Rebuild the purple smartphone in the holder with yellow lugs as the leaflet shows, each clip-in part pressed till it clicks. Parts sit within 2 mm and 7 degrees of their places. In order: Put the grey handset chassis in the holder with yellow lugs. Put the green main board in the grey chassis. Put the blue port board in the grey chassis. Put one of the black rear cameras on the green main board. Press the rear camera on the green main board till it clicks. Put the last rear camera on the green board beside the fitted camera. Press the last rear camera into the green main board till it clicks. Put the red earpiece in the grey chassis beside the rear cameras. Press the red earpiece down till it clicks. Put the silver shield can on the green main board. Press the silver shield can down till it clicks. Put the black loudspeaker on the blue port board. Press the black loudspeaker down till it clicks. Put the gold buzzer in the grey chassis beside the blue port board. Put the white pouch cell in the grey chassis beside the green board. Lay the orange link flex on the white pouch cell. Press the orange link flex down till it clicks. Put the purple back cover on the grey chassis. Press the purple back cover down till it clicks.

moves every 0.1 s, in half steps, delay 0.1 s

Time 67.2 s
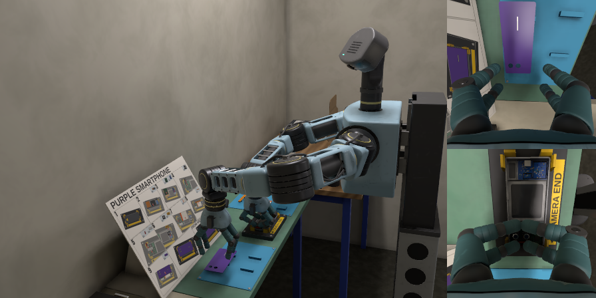C516 R520668586511596526592501461000t519493608i519507608m481510609r481490610e558604633 L485656525500600500593500464064t519540631i519460631m481460631r481540631e529581466

Rt500499500m500498498
Rt500497500i500503500m500500499r500500499
Rt500494500i500506500m500503499r500497499
Rt500494501i500506501m500504500r500496500
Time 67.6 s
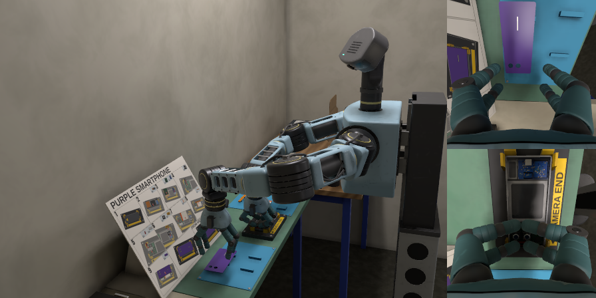C516 R520669586511596526592501461001t519491608i519508608m481510609r481490609e558605633 L484656525500600500593500464064t519540631i519460631m481460631r481540631e529581466

Ri500505501r500496500
Rr500498500
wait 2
R504496499499502498500
R506494500496502493500
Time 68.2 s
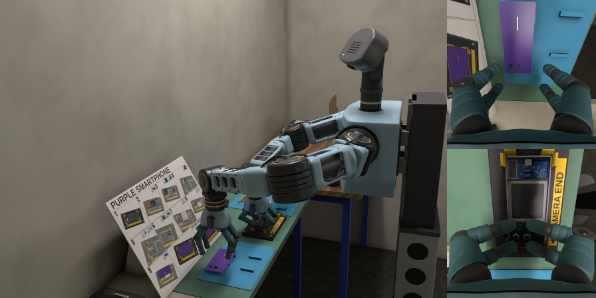C516 R520669586511596526592501461012t519486609i519514609m481514609r481486609e558605633 L485656525500600500593500464064t519540631i519460631m481460631r481540631e529581466

R511494499493504486500
R513494497492506482500
R514494495491506479500
R511494497492506482500
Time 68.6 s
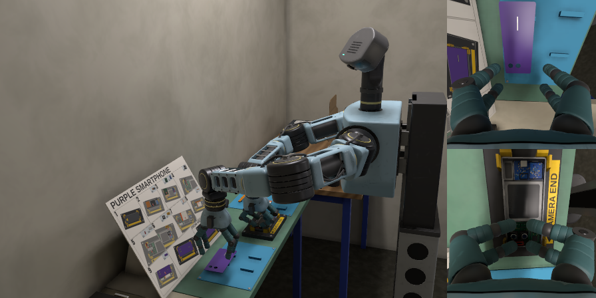C516 R521668585518596523591493459012t519486609i519514609m481514609r481486609e558605632 L485656525500600500593500464064t519540631i519460631m481460631r481540631e529581466

R511496497493504486500
R509498498496504491500
R506502500497502495500
R503506503
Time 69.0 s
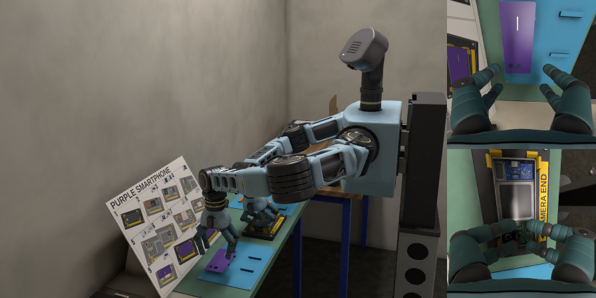C516 R523667584528594518588483457012t519486609i519514609m481514609r481486609e559606631 L484656525500600500593500464064t519540631i519460631m481460631r481540631e529581466

R501514504
R501522504
R501526504
R503528503
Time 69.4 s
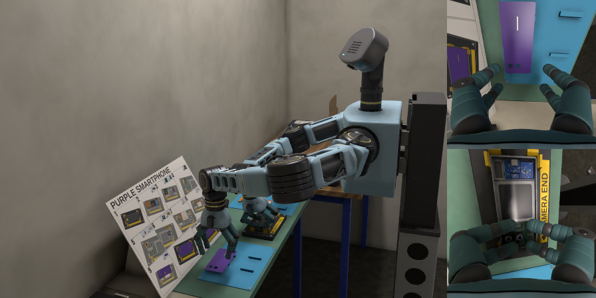C516 R523669585528594517588482456012t519486609i519514609m481514609r481488606e559607631 L485656525500600500593501464064t519540631i519460631m481460631r481540631e529581466

R503524503r500495506
Rr500493509
Rr500492511
Rr500491512
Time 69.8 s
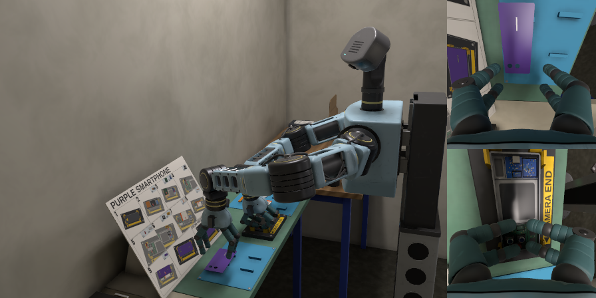C516 R523670585526595517588484456012t519486609i519514609m481514609r481491602e559607631 L485656525499600500593501464064t519540631i519460631m481460631r481540631e529581466

Rr500489513
R506516501r500488514
R506504501r500487515
R505484503r500485515
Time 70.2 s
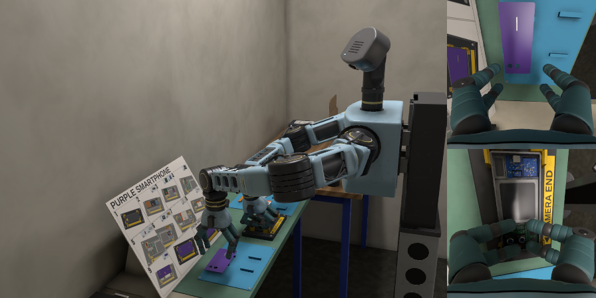C516 R523670585525595516589484456012t519486609i519514609m481514609r481491603e559607632 L485656525500600500593501464064t519540631i519460631m481460631r481540631e529581466

R506452508r500484515e490468506
R508424518503502495500r500483513e486440521
R515422555504508499500e495428561
R523440595505514503500r500504496e511444594
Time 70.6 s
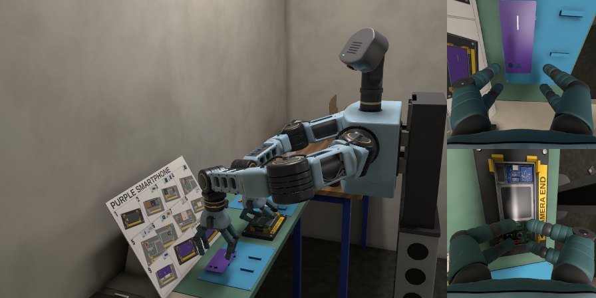C516 R523664585528595517588482456012t519486609i519514609m481514609r481478617e558602634 L484656525500600500593500464064t519540631i519460631m481460631r481540631e529581466

R527468627505518505500r500510492e534472618
R530490640505520505500r500510491e548488620
R529504644507520506500
R530508642507520506500r500503497
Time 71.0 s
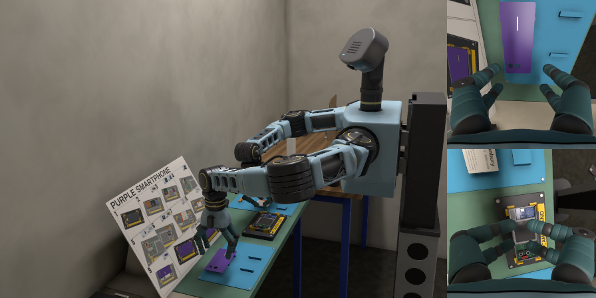C516 R526656604526595517584486448012t519486609i519514609m481514609r481483612e562595653 L485656525500600500593500464064t519540631i519460631m481460631r481540631e529581466

R532508642507520506500
R531508644509520506500
R531508644509520506500
R530508642509520506500
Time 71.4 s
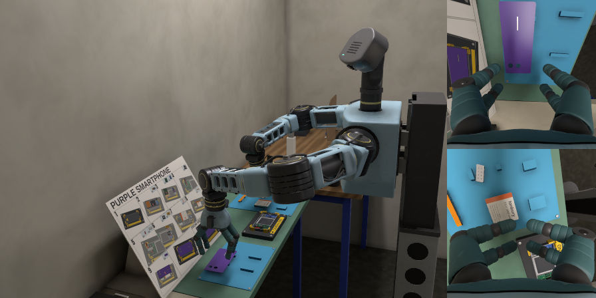C516 R531658629524596517578492438012t519486609i519514609m481514609r481486609e574594670 L485656525500600501593500464064t519540631i519460631m481460631r481540631e529581466

R527512635507520506500
R526520622507518506500
R522532599507514504500
R517540572505510503500
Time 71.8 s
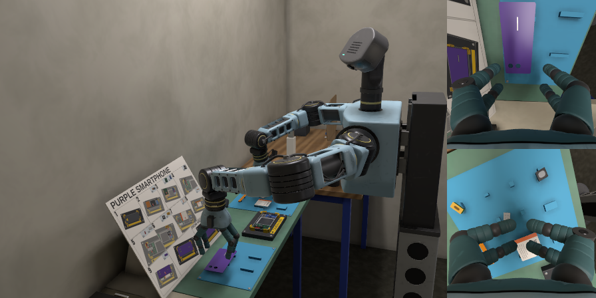C516 R535660653522596518570497428012t519486609i519514609m481514609r481486609e588593681 L485656525500600500593500464064t519540631i519460631m481460631r481540631e529581466

R510540542
R505532520
R503518505502500500500
R502508500502500500500
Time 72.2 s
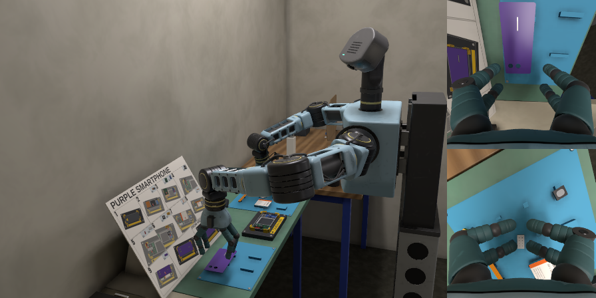C516 R537667662522596519566499425012t519486609i519514609m481514609r481486609e592595684 L485656525500600500593500464064t519540631i519460631m481460631r481540631e529581466

hold
hold
hold
R502508499
R500516498
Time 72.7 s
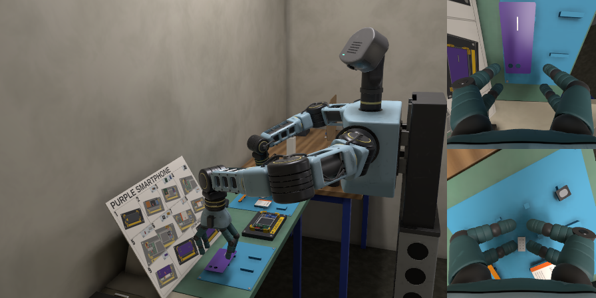C516 R537668663522596520566500425012t519486609i519514609m481514609r481486609e592595684 L485656525500600500593500464064t519540631i519460631m481460631r481540631e529581466

R500522500
R500522500
R501520502
R502516500
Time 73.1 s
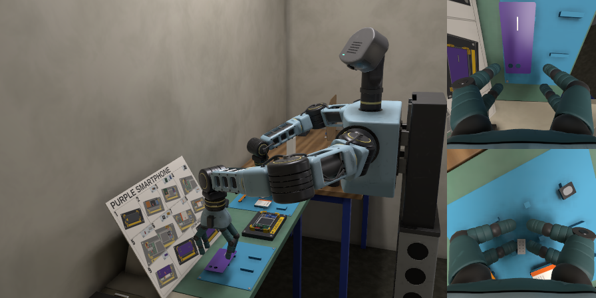C516 R537671662522596520566500425012t519486609i519514609m481514609r481486609e591597683 L485656525500600500593500464064t519540631i519460631m481460631r481540631e529581466

hold
hold
hold
Rt500505500i500495500m500495500r500505500
hold
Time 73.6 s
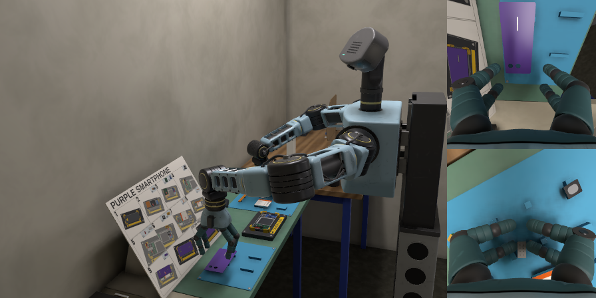C516 R537673662522596520566500425012t519486609i519514609m481514609r481486609e591597683 L485656525500600500593500464064t519540631i519460631m481460631r481540631e529581466

Rt500505500i500495500m500495500r500505500
Rt500505500i500495500m500495500r500505500
Rt500505500i500495500m500499500r500501500
Rt500501499i500499500m500499499
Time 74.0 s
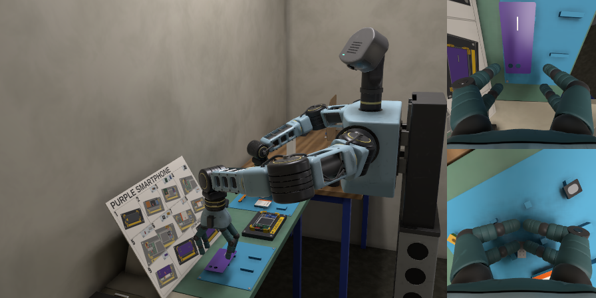C516 R537673662522596520566500425001t519492610i519509609m481510610r481490610e591597683 L485656525500600500593500464064t519540631i519460631m481460631r481540631e529581466

Rt500501498i500498498m500496497r500504497
Rt500500498i500499498m500497497r500503497
Ri500498498m500496497r500504497
Ri500499499m500497498r500503498
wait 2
R502486500
R501470494
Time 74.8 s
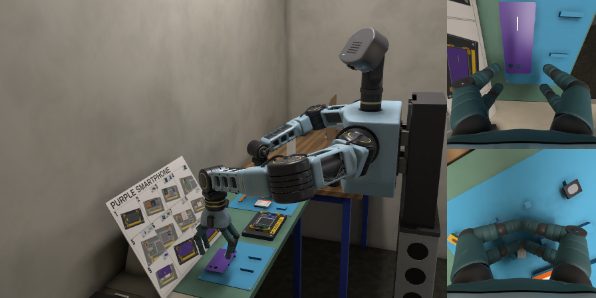C516 R537673662522596520566500425000t519493608i519507608m481510610r481490609e591597683 L485656525500600500593500464064t519540631i519460631m481460631r481540631e529581466

R498460467500494500500
R495458433500490500500
R489466398500484500500e450492471
R488478377500480500500e438498459
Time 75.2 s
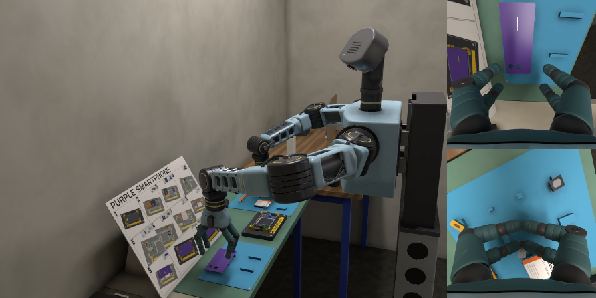C516 R536667655521596520569500428000t519493608i519507608m481510610r481490609e590596682 L485656525500600500593500464064t519540631i519460631m481460631r481540631e529581466

R487486365500478500500e427500446
R486490362500476500500e426510436
R486490362500476500500e426510427
R486490362498476500500
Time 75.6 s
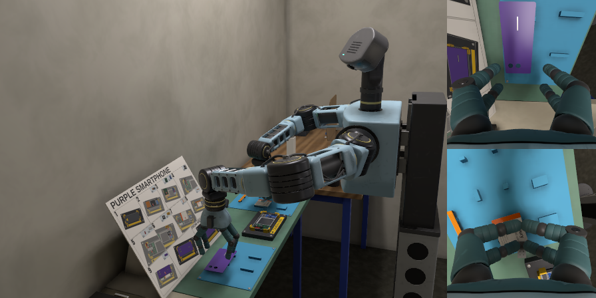C516 R533664632518595524578501438000t519493608i519507608m481510610r481490609e578596674 L484656525500600500593500464064t519540631i519460631m481460631r481540631e529581466

R488490363498478500500
R488492363498478501500
R488494369498478501500
R490496380500480502500
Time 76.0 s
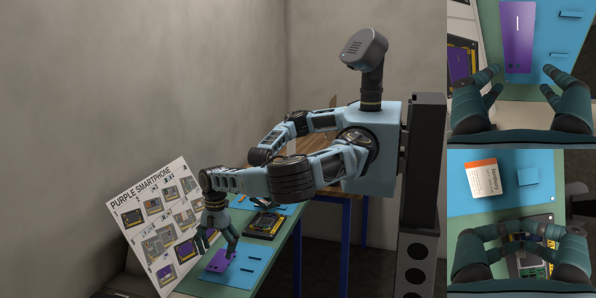C516 R531663608515595526586500449000t519493608i519507608m481510610r481490609e566597658 L484656525500600500593500464064t519540631i519460631m481460631r481540631e529581466

R491504399500484502500
R494512420498486501500
R496518450
R500520475
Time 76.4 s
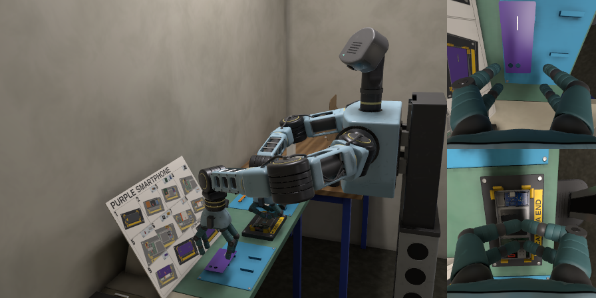C516 R529664590512595527591500458000t519493608i519507608m481510610r481490609e559599643 L484656525500600500593500464064t519540631i519460631m481460631r481540631e529581466

R502514492500498502500
hold
hold
hold
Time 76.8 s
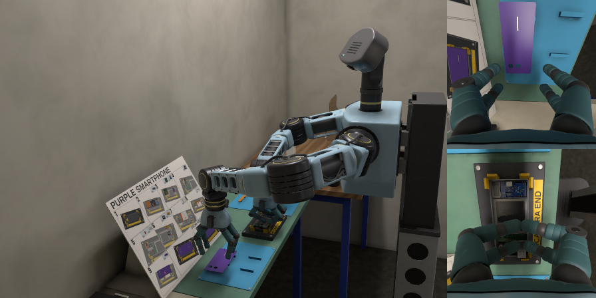C516 R528666588511596527591501460000t519493608i519507608m481510610r481490609e558600639 L485656525500600500593500464064t519540631i519460631m481460631r481540631e529581466

R502504500498500500500
R503508503496498501500
R503512503
R503510503
hold
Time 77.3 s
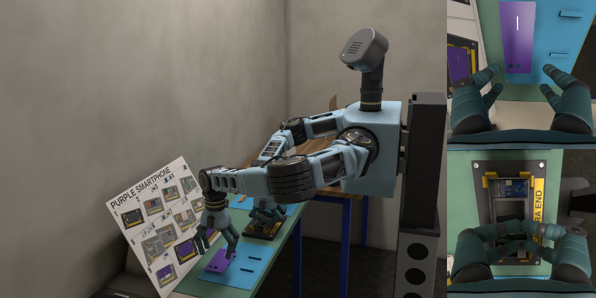C516 R528667588511596526592500460000t519493608i519507608m481510610r481490609e559601640 L484656525500600500593500464064t519540631i519460631m481460631r481540631e529581466

R502502500i500500499
Rt500499500i500501500m500498498r500501498
Rt500495500i500505500m500502499r500498499
Rt500493501i500506501m500504500r500496500
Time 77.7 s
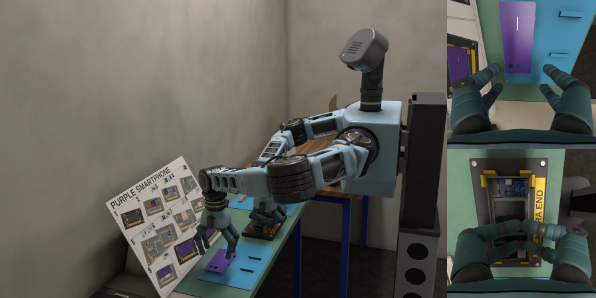C516 R528668588511596526592500460000t519493608i519507608m481510610r481490609e559601640 L484656525500600500593500464064t519540631i519460631m481460631r481540631e529581466

Ri500506501m500504500
hold
hold
hold
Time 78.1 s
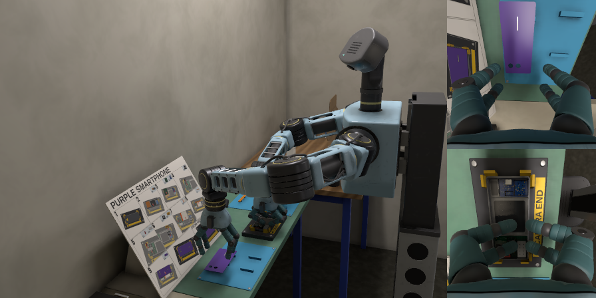C516 R528668588511596526592500460011t519486609i519514609m481514609r481486609e559601640 L485656525500600500593500464064t519540631i519460631m481460631r481540631e529581466

R506498493
R510496486
R513496483
R512496485
R509500490
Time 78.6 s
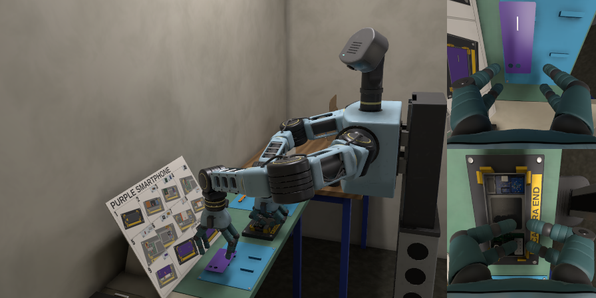C516 R529668586511596526592500461012t519486609i519514609m481514609r481486609e559601639 L484656525500600500593500464064t519540631i519460631m481460631r481540631e529581466

R505506497
R501514502
R501520504
R501526504
